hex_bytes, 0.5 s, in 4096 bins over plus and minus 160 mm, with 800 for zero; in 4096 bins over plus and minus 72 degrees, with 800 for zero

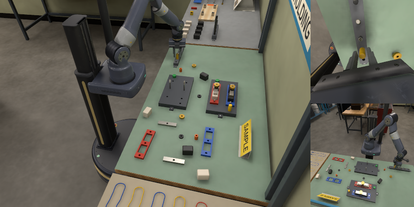R 100 925 1502, 1 100 0, 99 -1 -10, 29. Base. Camera 1816, -4 67 74, 100 6 0

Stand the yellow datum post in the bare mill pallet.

8017FA808800800800E7E800800800
